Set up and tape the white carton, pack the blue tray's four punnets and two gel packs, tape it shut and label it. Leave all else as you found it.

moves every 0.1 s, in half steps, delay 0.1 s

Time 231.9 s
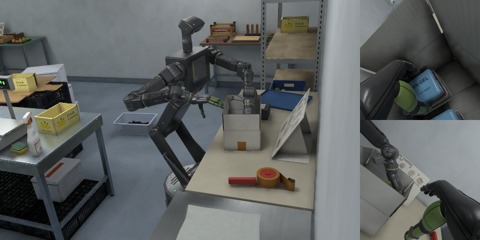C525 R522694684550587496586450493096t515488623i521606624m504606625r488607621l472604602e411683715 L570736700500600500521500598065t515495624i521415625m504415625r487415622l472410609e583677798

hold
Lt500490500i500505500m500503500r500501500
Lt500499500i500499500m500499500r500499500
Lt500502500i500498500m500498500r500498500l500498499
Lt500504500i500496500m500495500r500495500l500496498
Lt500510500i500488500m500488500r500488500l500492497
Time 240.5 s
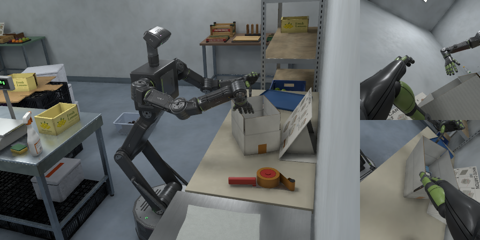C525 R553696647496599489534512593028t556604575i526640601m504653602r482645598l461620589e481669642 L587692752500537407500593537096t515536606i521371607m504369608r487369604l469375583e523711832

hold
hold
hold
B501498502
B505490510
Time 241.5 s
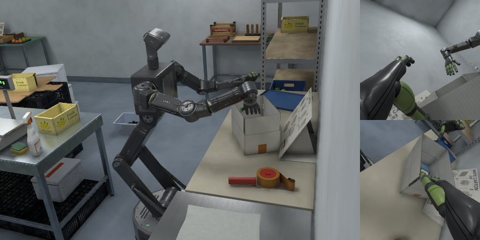C525 R564697641497599488524512596028t556604575i526640601m504653602r482645598l461620589e491669631 L587692749510538408496593537096t515536606i521371607m504369608r487369604l469375583e516711824

B529446552
B527449550
B524454545
B520462537
B514473526
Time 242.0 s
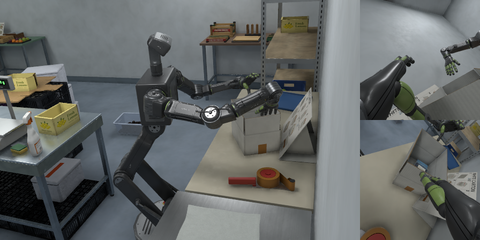C525 R585697635499599488506512599028t556604575i526640601m504653602r482645598l461620589e516669612 L588692745527538411489593536096t515536606i521371607m504369608r487369604l469375583e504711806

B508485515
hold
hold
hold
hold
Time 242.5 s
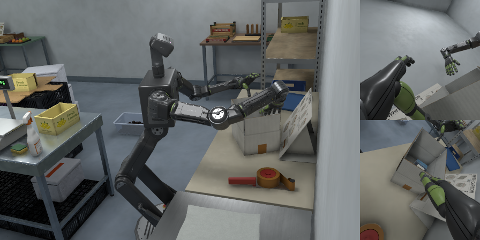C525 R590696636500599488502512599028t556604575i526640601m504653602r482645598l461620589e524669607 L588692746530537412488593535096t515536606i521371607m504369608r487369604l469375583e501711801

hold
hold
hold
hold
hold
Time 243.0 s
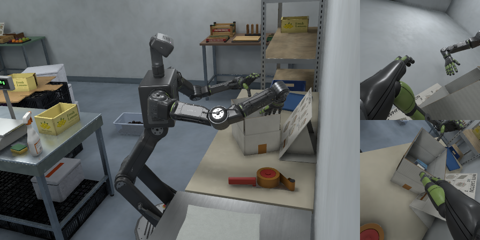C525 R590697635500599488502512599028t556604575i526640601m504653602r482645598l461620589e523669608 L589692745530538412488593535096t515536606i521371607m504369608r487369604l469375583e501711801

hold
R494538501 L501498490500502500500
R492576503500502500500 L502498482e514506482
R491574507 L503496474500502500500e515514474
R490546513 L502496470
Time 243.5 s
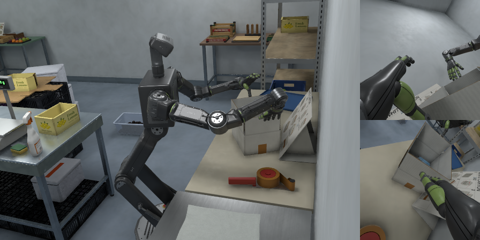C525 R589707636500599488503512599028t556604575i526641601m504653602r482645598l461620589e522674606 L589692743529537412488593535096t515536606i521371607m504369608r487369604l469375583e503712799

R490520529 L501498462
R491504541 L502498454502502500500
R492496545498500500500 L502502450508502501500
R492496545494500499500 L505504446514502504500
R493496543490500501500 L503510440519506506500
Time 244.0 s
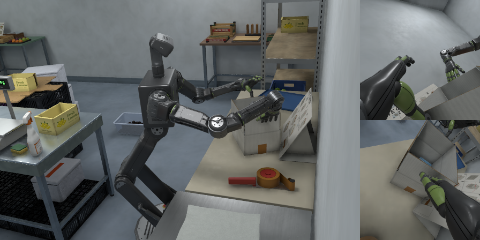C525 R587711645500599486503514599028t556604575i526641601m504652603r482645598l461620589e522680608 L591692732528541413488591539096t515537606i521371607m504369608r487369604l469375583e506714795

R495496544490500501500m500502498 L504516434525508507500
R495504544488500501500 L504524432527508507500t501499501
R492512545488500501500m500504496 L504532432529508508500e538472487
R493520543488500501500m499504495 L502544436531508508500t502499501
R495528540488500501500 L501554442533508508500
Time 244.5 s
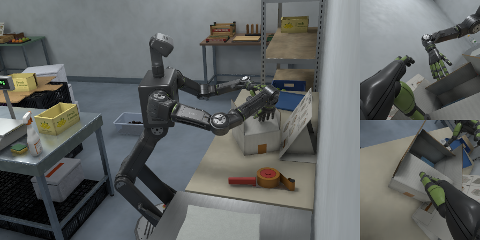C525 R586712656499597477504523597027t556604575i526641601m505650606r482645598l461620589e524680614 L592700716518565426485576563096t514537605i521371607m504369608r487369604l469375583e514707792

R496544534484500500500 L498566447535508506500t502499502
R495554528482500502500m499505494 L495574455535510506500t502498502
R495540511486500500500 L494572465532510506500
R493512491 L495560473528506505500
R488468452504506500500 L494536483520504502500
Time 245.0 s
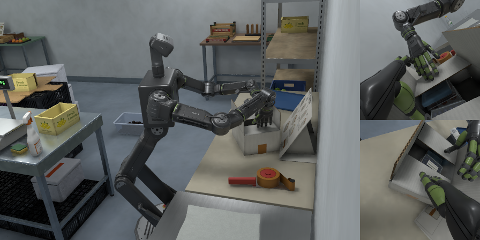C525 R585722663499594466504534594030t556604575i526641601m504656599r482645598l461620589e526683620 L592719706507586450487551585096t515537606i521371607m504369608r487369604l469375583e523702786

R481432421512512499500m500501500e482478433 L495516491512504501500
R474414416518514498500m500497504 L495506493508502501500t501498502
R464414433523518497500m500497504 L497506494510502501500
R445432471529526495500m500497504 L497514492518502502500
R429452505535534492500 L497524492528500501500
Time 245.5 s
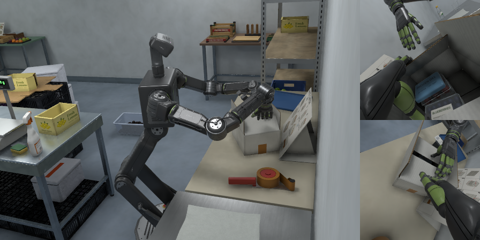C525 R579704647498598481517519597029t556603575i526641600m504655600r482645598l461620589e519680603 L592723704504593462489538592096t516537606i521370606m504369608r487369604l469375583e526699783

R422482531538540488500 L497534492538502503500
R420506545540546487500 L497540492544502505500m500501500
R429524556540546483500 L497536496540500505500t500498502i500501501e526470469
R442534563537544480500 L498530500530500502500m500503501
R458548563531540480500 L498524504518500502500m500504503
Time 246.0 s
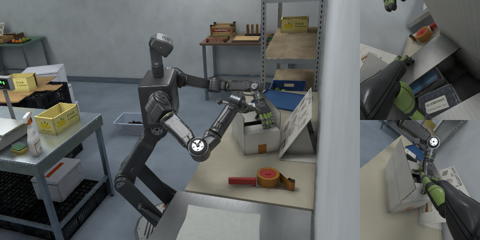C525 R559704659511598516553481583029t556603575i526641600m504654602r482645598l461620589e498695586 L592731703501600494489506599096t515536606i521370606m504367606r487369604l469375583e533692777

R473556553524532483500
R488556531513518490500 L498514504m501506505
R501550512
R512536503 Lm500508506
R522524503i501503496 Lm500508506
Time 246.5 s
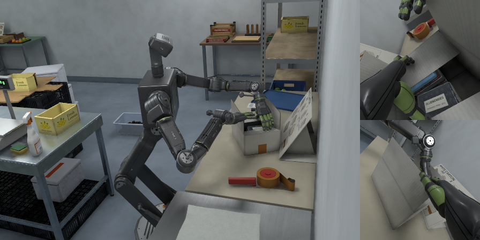C525 R556717668526593526565463567029t556603575i526642599m504654602r482645598l461620589e483710586 L592731703501600497489503599096t516536607i521371607m504366605r487369604l469375583e534691775

R536520502 Lm500509507
R550520504 Lm500509507
R554522505 Lm500510507
R552522506t499501500i500500499 Lt500499501m500510507
R544524505t499501500i500500498 Lm500511507
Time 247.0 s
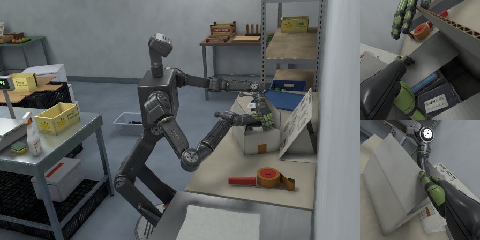C525 R567720669526593527564462567030t558603574i527643598m504654602r482645598l461620589e488711591 L592731703501600497489503599096t515536606i521371607m504367607r487369604l469375583e534691775

R538526505t498501500i500501497
R532526502t497501501i501501497 Lm500512507
R524524503t498500501i501501496
R514518502t497500502
Ri500501495 Lt499498501m500513507
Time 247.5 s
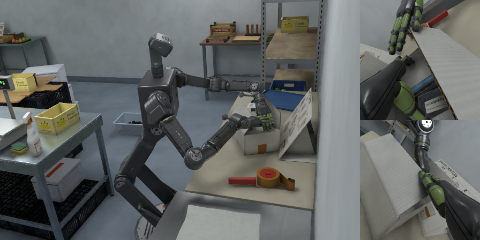C525 R575725670526593527564462567030t559603573i527643597m504654602r482645598l461620589e493712595 L592731703501600496489504599096t515536606i521371607m504368607r487369604l469375583e534691775

Rt496500502i500501500
Rt495500503i500501501
Rt494501503 L497514510m500513506
Rt495500503i500499502 L494504534m500514506
Rt494501503 L491486557m500513506
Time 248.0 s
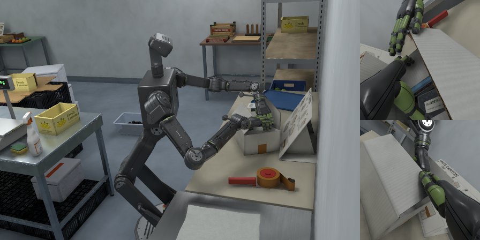C525 R576726670526593527564462567031t557604574i527644596m504654602r482645598l461620589e493712596 L591731704501600497489503599096t515535607i521371607m504371609r487369604l469375583e534691775

L492458562
Rt494501503 L493428554t500501500m500502501
L495400542m500498500
R502506498t493501502 L496382534t501502499m500492497
R512526499t492501502 L496408534502502500500m500490495
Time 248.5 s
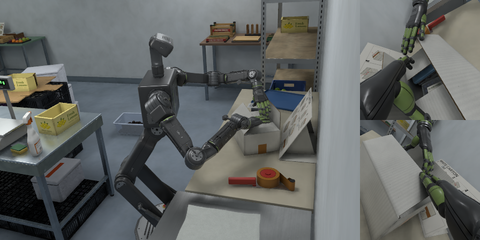C525 R576726671526593527564462567030t555604575i527644597m504654602r482645598l461620589e493712595 L590713718500600499489501599096t514535607i521371607m504379613r487369604l469375583e532685785

R520546500t494500502 L493446537e500468518
R514560500t496500502i500499501 L494468548
R500562496 L494478552
R491544495t497499503 L493484556
R484512496t500498503i500501498 L491488555
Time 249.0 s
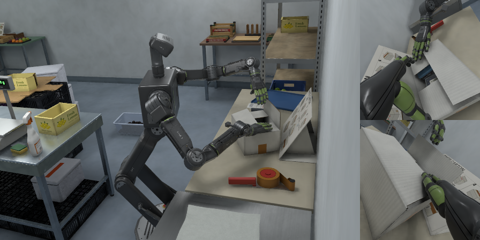C525 R579737671526593527565463566028t550606574i527643597m504654602r482645598l461620589e492715598 L589701730500600500490500599096t515536606i521371607m504370608r487369604l469375583e530677791

R476456495 L494494535
R470408496t503498502i500500499
R468392500498502502500t504499501
R466400512498506504500t503499500i500499501 L498498498
R466406544495522505500t504500498i500500501
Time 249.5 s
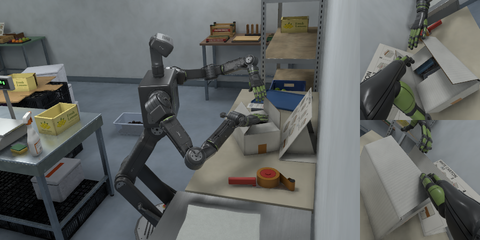C525 R572720671525593525566464566030t552604577i527643596m504654602r482645598l461620589e492712595 L588701736500600500490500599096t515537606i521371607m504370608r487369604l469375583e528677795

R467414573493536507500
R477444554495528505500
R492478519
hold
hold
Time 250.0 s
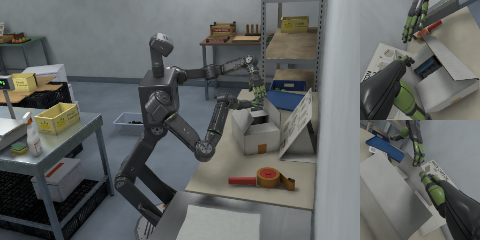C525 R567706681526595517579469553030t555604575i527644597m504654602r482645598l461620589e504709604 L588701737500600500490500599096t515537606i521371607m504370608r487369604l469375583e528677795

hold
hold
L496498501
L494498501
hold
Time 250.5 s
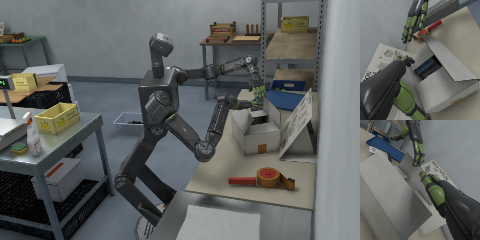C525 R567706681526595517579469553030t555604575i527644597m504654602r482645598l461620589e504709604 L588701736500600500490500599096t515537606i521371607m504370608r487369604l469375583e528677795

hold
hold
R524502531502506496500
R551506561503510494500
R567506565502512496500
R577506550500516496500
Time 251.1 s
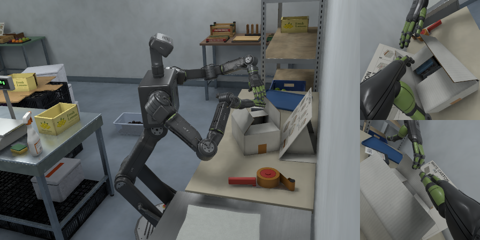C525 R572707687528594518580467550030t555604575i527644597m504654602r482645598l461620589e508709610 L588701736500600500490500599096t515537606i521371607m504370608r487369604l469375583e528677796

R589510531500522498500
R595516518500524498500
R567524508500518498500
R530530502
R502534496500504496500
